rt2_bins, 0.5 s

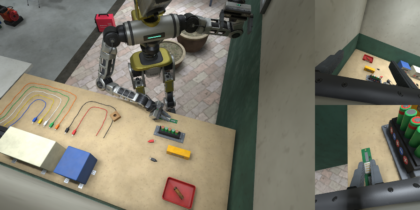R 420 0 18, 40 66 -64, 85 -53 -1, 15. L 330 314 537, 89 -41 -22, -40 -91 9, 110. Base. Camera 930 -175 1053, -51 11 -85, 24 97 -2

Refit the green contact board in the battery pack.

0 128 128 144 128 128 128 253 128 128 128 128 128 128 0 128 128 128
